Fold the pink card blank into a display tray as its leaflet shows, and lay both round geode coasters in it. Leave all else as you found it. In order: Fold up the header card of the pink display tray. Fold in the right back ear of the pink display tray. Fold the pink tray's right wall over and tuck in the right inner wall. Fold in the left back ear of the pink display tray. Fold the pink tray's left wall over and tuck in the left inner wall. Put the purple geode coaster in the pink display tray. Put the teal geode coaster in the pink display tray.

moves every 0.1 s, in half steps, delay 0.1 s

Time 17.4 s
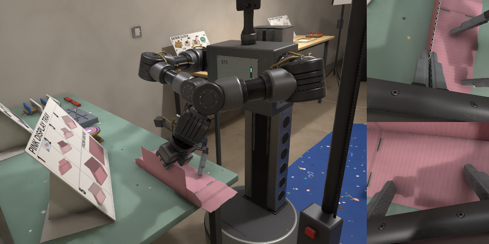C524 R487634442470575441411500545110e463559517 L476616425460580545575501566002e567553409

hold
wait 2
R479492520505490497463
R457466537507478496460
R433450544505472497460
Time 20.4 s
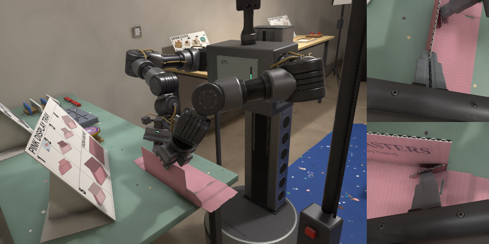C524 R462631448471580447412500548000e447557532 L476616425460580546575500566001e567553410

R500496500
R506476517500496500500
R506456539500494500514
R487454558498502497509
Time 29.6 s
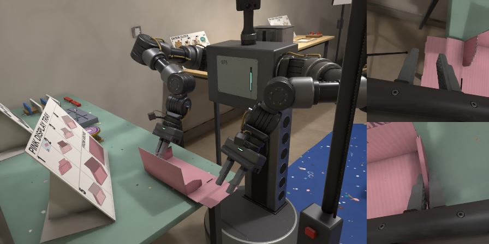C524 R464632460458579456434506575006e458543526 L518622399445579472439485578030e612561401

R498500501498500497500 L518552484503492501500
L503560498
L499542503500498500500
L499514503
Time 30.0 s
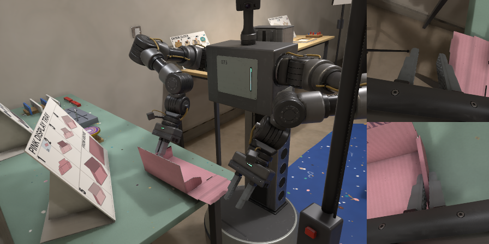C524 R464632460459579455434508575006e456543527 L521632396446579471435483574030e618567401

hold
hold
hold
R500502500500500500497 L490500511502500503500
L481498519506500506500
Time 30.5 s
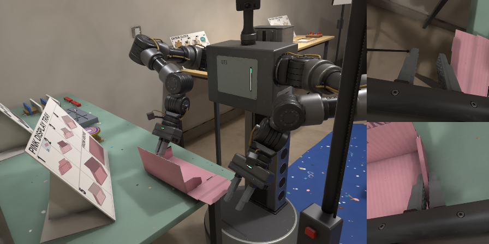C524 R464632460459579455434508575006e456543527 L521633396446579471434483573030e617568401

L483490518512500511500
R500502500503500501500 L487482513518500517500
R503502498504500502500 L490476514523502521500
R505502497504500502500 L485472517525502522500
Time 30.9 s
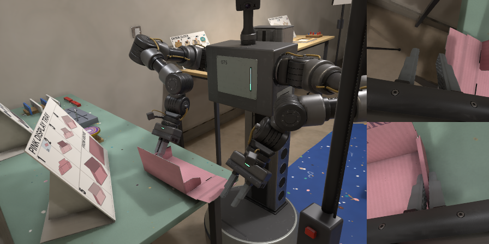C524 R463632460458579456434507575006e456543527 L518631399440577476436472571029e619569402

R504502495504500502500 L471470533527500523500e517504501
R502504496504500502500 L455470549524500523500e497502499
R501504497504498502500 L444474561518500517500e471502495
R502504499504500502500 L442482565510500508500e443498488
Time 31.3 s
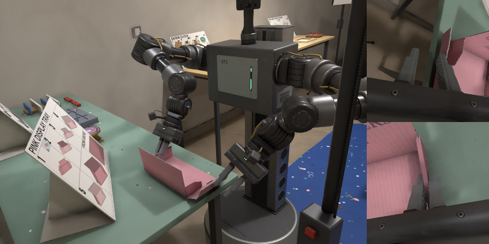C524 R464632460456579459434502575006e459543525 L513625405429569490442450565029e623570402

L445494558496500498500e423488490
L457506548484502486500e402474491
L469512534476502477500
L481514522472500475500
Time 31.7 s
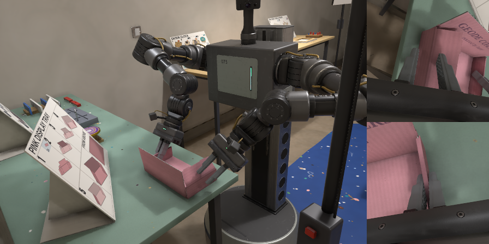C524 R464632460454579460434500575006e460543524 L502623417429570489442451565029e608568400

L489516512469500473500
L493520507469500473500
L497522502470500471500
L501524497470500471497e402454531
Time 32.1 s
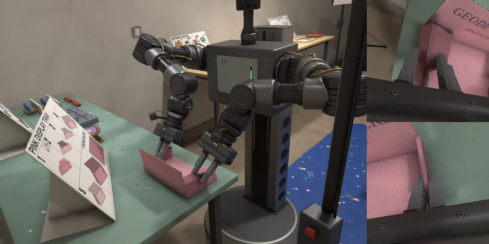C524 R464632460454579460434500575006e460543524 L499626421442577474436476573030e587560402

L506530491476500477500e422462530
L512534485484498482500e447480521
L516534480491498486500e472490513
L518530479495498489493e489496505
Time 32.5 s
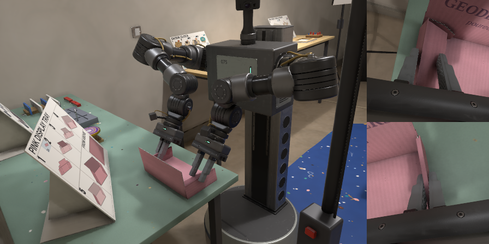C524 R464632460455579460434501575006e461543523 L498628422451578462434496575030e572552407

L518526479e498500501
L511514484500498496493e504498500
L505500492e504494500
L502498496499500498493
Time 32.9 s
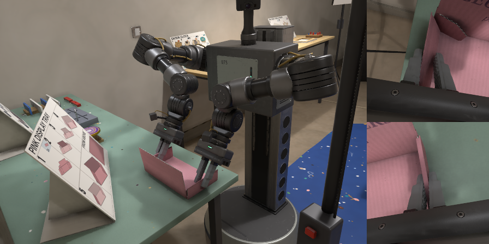C524 R464632459455579460434500575006e461543524 L501631419454580461434499575019e572551408

hold
R498504501503500501500 L502502496498500497493
hold
hold
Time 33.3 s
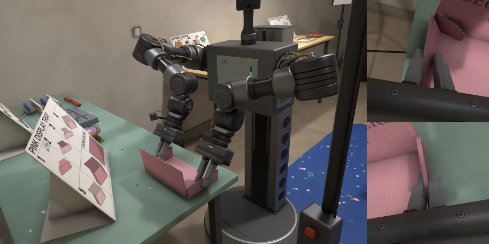C524 R464632459455579460434501575006e460543524 L501631419453580461434498575018e573551407

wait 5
L497502502498498497514
L494502506498498497512
L493500507500500500500
L495496503505500504500
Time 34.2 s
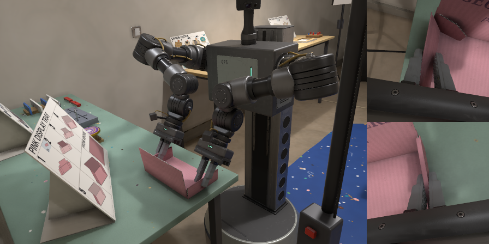C524 R464632460454580460434500575006e461543524 L500631419454580461434498575026e572551408

L498488501515500512500
L499482498523500518500
L501480497529500524500
L502480496531500527500
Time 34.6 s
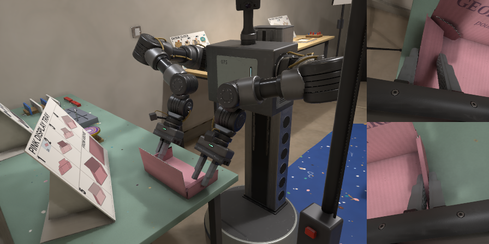C524 R464632460454580460434500575006e461543524 L500629420448579469434486574030e580553405

L504482495530500529500
L506484494530500529500
L508490490529500527500
L512492485528500525500
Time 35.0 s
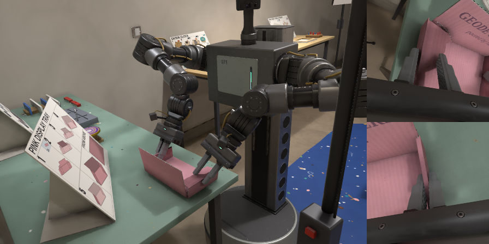C524 R464632460454580460434500575006e461543524 L500625419433573485439458568030e601562401

L510496489518502517500
hold
L498500501501500502500
hold
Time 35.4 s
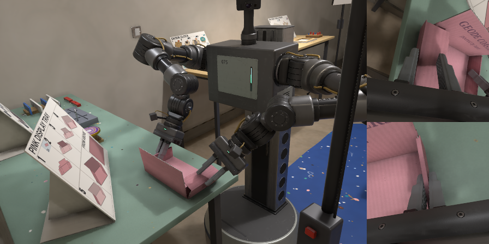C524 R464632460454580460434500575006e461543523 L502624417425566495446443561030e613568401

hold
hold
hold
L493500507489500490500
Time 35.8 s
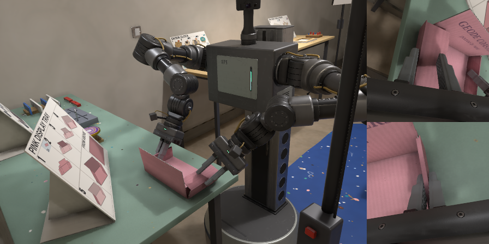C524 R464632460454580460434500575006e461543523 L502624417425565494446443561030e613568401

L489502512478500481500e431456499
L485502514472500475500e409444503
L489506512471500473500
L491512508471500473500
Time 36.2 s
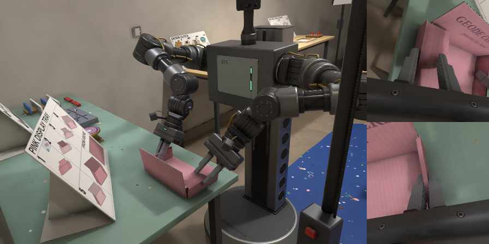C524 R464632460454580460434500575006e461543523 L501624419432572486440457567030e602562401

L494518506469500473500
L497522502469500473500
L500524500471500473497
L502526496477498479500
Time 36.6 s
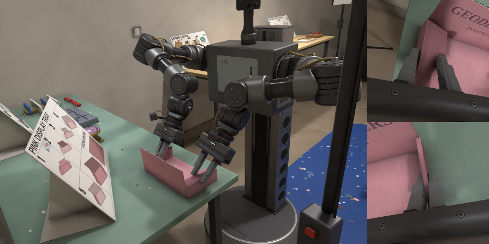C524 R464632460454580460434500575006e461543523 L499627420446579470435483574030e582553404

L504522495483498485500
L505516492492500491497
L505506492498500497493
L506500491500500500493
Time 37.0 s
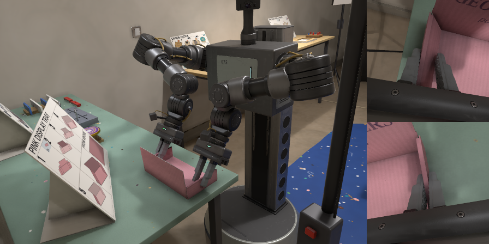C524 R464632460454580460434500575006e461543523 L500631420455580460434500575025e571551408

L507498493500500500493
hold
L504498495499500498493
hold
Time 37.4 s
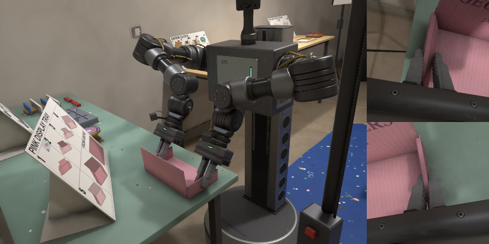C524 R464632459455580460434501575006e461543523 L501631419455580461434499575016e573552407

hold
hold
hold
L501502497497498499495
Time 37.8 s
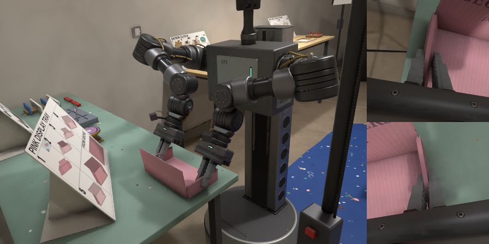C524 R464632459455580460434501575006e461543524 L501631419454580461434499575013e573552407

hold
L501500497
L501500497498500497492
hold
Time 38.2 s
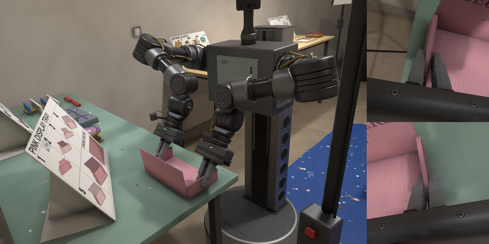C524 R464632459455580460434500575006e461543523 L501631419454580461434499575012e573552407

hold
R498504501502500499507
L498506501
L498512501500500500507
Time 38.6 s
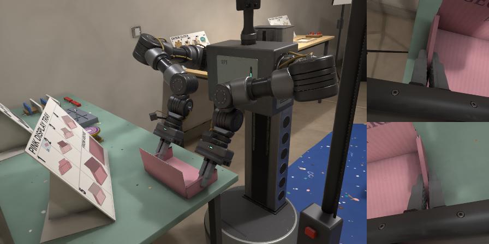C524 R464632460455580460434500575006e461543524 L501631418455580460434500575006e572552408

L500516500
R500504500500500500527 L500520500
hold
hold
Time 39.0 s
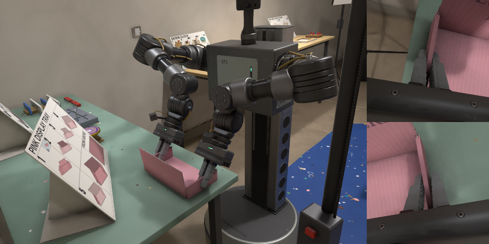C524 R464633460455580460434500575020e461543523 L501632418455580460434500575007e572553407

hold
L500510500502500499526
L500506500
R500500500 L499492498
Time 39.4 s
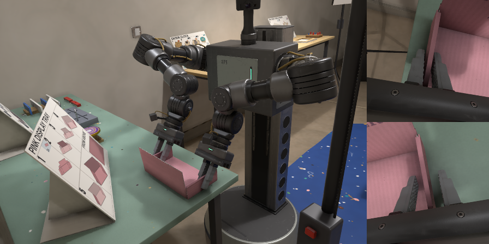C524 R464633460455580460434500575033e461543523 L501634418455580460434500575020e572553407

hold
hold
hold
hold
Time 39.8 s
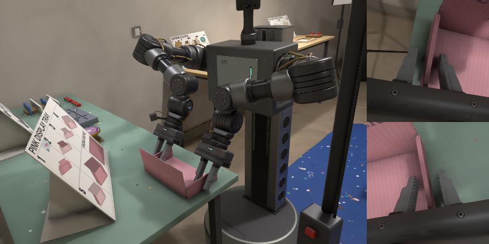C524 R464633460455580460434500575033e461543523 L501632418455580460434500575032e572553407

R506470506 L506470506e501464509
R510440512500500500503 L512440511500500500504e508428516
R500430526 L515428512499504503500e523428514
R482444535500500500512 L515436509499510503508
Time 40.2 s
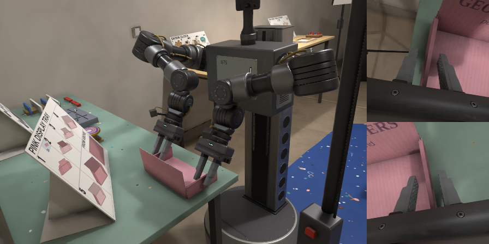C524 R465627460455580460434500575033e461538525 L502627419455580460434500575036e573545409

R452464544500502500500 L513448499499520503500
R430480554502502499509 L511456491499528503509
R416488562502504499500e440488578 L511462488499532506500
R412490567500504500509e442492584 L511462488500534507509
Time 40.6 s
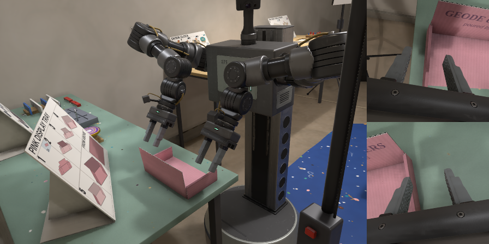C524 R456618470454580460434500576054e453532536 L505615419448579466444499583054e585540407

R411490568e442498591 L514462489500536507500
R411492565500502500509e444504594 L511462488500536507510
R409492566500504500500 L513462487500536507500
R408492567500504500510 L513462487500538507509
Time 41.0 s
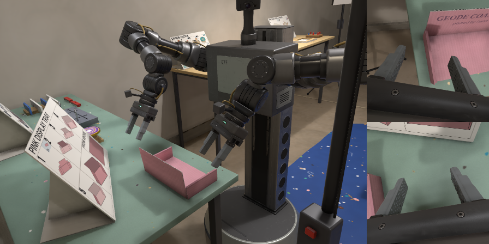C524 R438616483454580461436500577072e441531555 L508607417438576480467497594073e605545404

R409492566 L514462489498536508500
R409490569500504500509 L514462489498536508509
R411492568e477512595 L514462489499536506500
R409492566498504501509 L514462489499536506510
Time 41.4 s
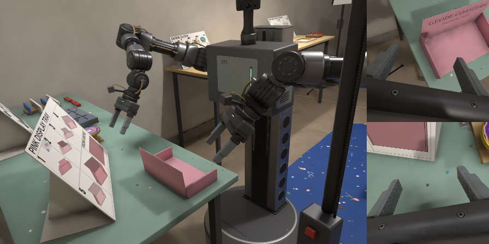C524 R419614498453580463438500578092e432535576 L510599414431572497493497600091e619549404

R411490565 L515464490500536507500
R411490565501504502509 L517464489500536507509
R409492566501504502500 L517462489500536507500e515494505
R415492563 L516464488499534506500
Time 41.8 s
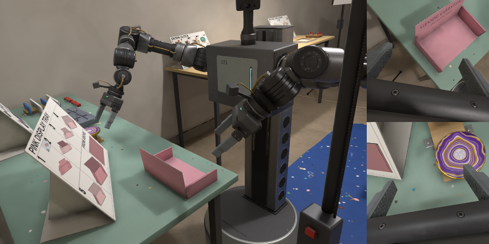C524 R400613512452580464440500580110e429538595 L514592412429569515519498598110e625551405

R446496541 L510478494498522504500
hold
R500498500500502500500
hold
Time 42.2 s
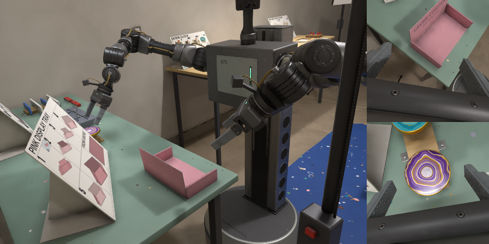C524 R388612520451579464440500580110e429541604 L516587411431567526535500594110e626550406

hold
R487528487
R472552475e490522466
R475558475
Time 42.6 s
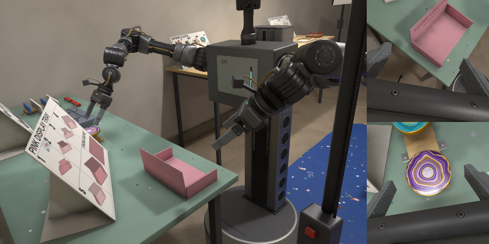C524 R388613519451579464441500581110e428542603 L516587411431567526535500594110e626550405

R487540487
R498522497
R501508502
R501502502
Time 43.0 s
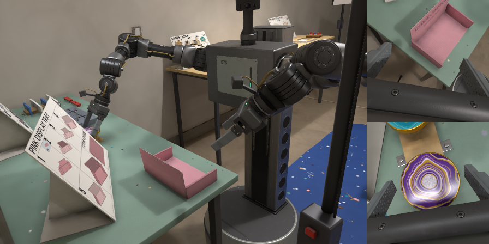C524 R384622516451580465441500581110e427546598 L516587410431567526535500594110e626550406

L499500498
hold
R500500500500500500460
R500500500500500500460
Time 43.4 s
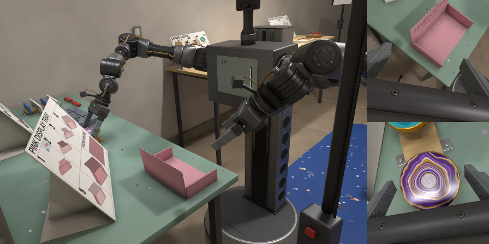C524 R384623516451580464441500581110e427547598 L516587410431567526535500594110e626550405

R500500500500500500460
hold
R500500500500500500460
R500500500500500500490
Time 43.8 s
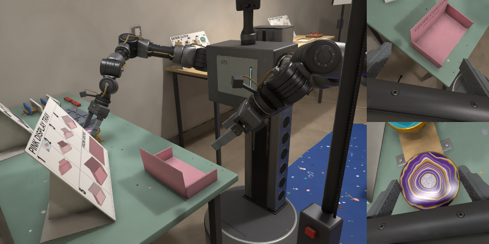C524 R384623516451580464441500581093e427547598 L516587411431567526535500594110e626550405

R500500500500500500490
R500500500500500500490
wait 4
R511478507
R528458506500496500500
R554460492500490500500
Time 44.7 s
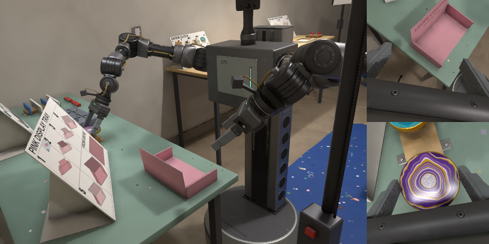C524 R386620517451579464441500581093e427546599 L516587410431567526535500594110e626550406

R580478473500484500500
R595492457500478500500e505480478
R599498447500476500500e505480466
R600500437500474500500e504484450
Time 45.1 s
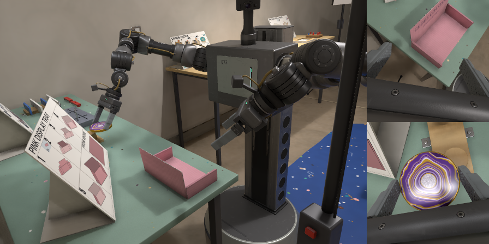C524 R402616510456579458431500573093e428542598 L516587411431567526535500594110e626550406

R597502432500474500500e504488443
R594502427499474498500e506490435
R592504425499474498500e510492430
R591504424500474500500
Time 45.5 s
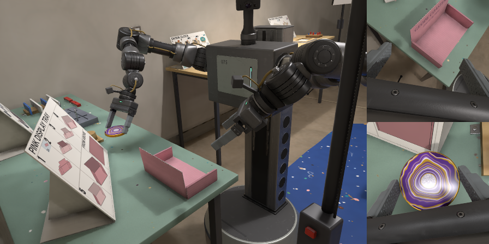C524 R422616496464579451419500559093e429539587 L516587411431567526535500594110e626550405

R591504424500474500500
R590502425500474500500
R590502425500476500500e521494425
R591502424499474498500e528496421
